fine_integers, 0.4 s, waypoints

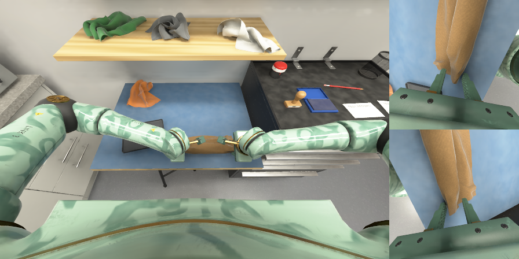R 362 -175 850, 34 1 -94, 94 1 34, 38. L 361 60 850, 34 0 -94, -94 1 -34, 39. Base. Head 0 58. Camera 127 0 1381, 53 0 -85, 0 -100 0
36206,-17504,84981,20215,20418,3659,3845,36092,5984,84981,-20273,20390,-3541,3878,0,0,0,-10,10126

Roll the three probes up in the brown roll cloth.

36383,-17513,84247,20204,20421,3671,3845,36274,5997,84202,-20265,20398,-3554,3878,-6,1,0,-10,10118
